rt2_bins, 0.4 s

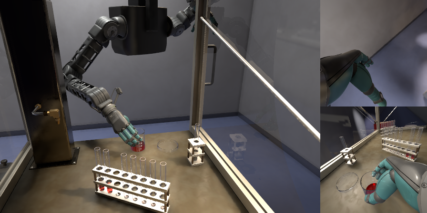R 504 -396 60, 27 58 -77, 91 -42 0, 55, tips 15 11 124, 21 81 125, 4 81 125, -12 81 122. L 364 148 445, 1 -12 -99, -67 -74 9, 96, tips 15 12 123, 21 -106 124, 4 -106 125, -13 -107 122. Camera 1180 -842 501, -71 60 -36, 64 77 0

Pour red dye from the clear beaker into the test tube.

0 128 128 128 128 128 128 155 129 145 126 128 120 127 128 126 127 128 127 128 128 128 128 128 128 128 0 128 128 128 128 128 128 128 128 128 128 128 128
